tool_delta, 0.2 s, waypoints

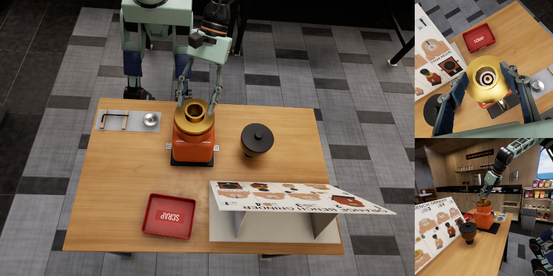R 14 580 406, -18 81 -56, -95 0 30, 70. Base. Camera 850, 7 89 46, 100 -8 0

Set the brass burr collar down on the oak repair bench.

R491500513500500500500 B500500500
